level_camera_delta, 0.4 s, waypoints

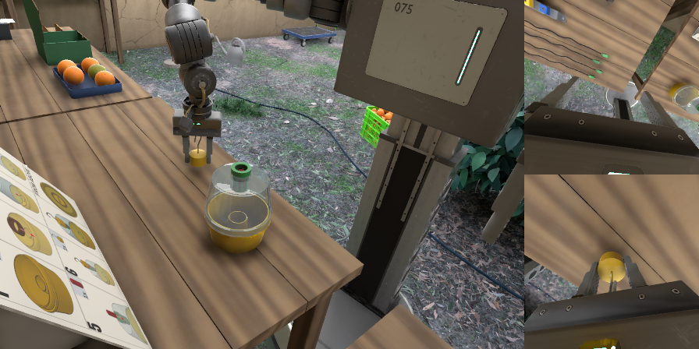R -119 483 772, 0 100 -1, -100 0 -7, 42. L 255 181 178, 0 100 0, -74 0 67, 110. Base. Camera 1340, 5 56 83, 100 -9 0

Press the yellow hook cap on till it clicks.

R516423468500500500491 L500500500500500500500
